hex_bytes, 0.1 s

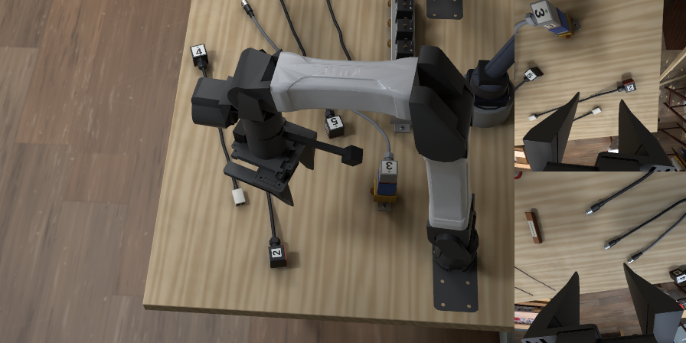R -27 1162 1224, 1 100 0, -7 0 -100, 75. L 13 1147 669, 8 100 3, -47 6 -88, 67. Camera 1281, -4 86 52, 100 5 0

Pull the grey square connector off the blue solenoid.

8008008008008008000008A67498247E882698E372
